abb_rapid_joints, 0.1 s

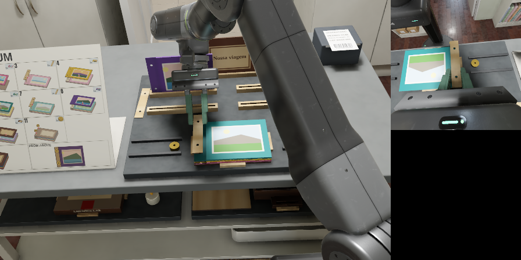R joints -29 56 60 19 97 28, 497 252 961, -61 2 -79, 4 100 0, 23. Torso joints 497. Base. Camera -198 222 1586, 72 4 -69, -2 -100 -8
MoveAbsJ [-29.0,55.8,60.3,18.6,97.0,27.8], vmax, fine, tool0;
g_MoveTo 22.7;
Set_torso [497.2];
Set_base [0.0,0.0,0.0];

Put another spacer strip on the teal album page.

MoveAbsJ [-28.8,56.1,60.0,18.9,97.4,27.6], vmax, fine, tool0;
g_MoveTo 0.3;
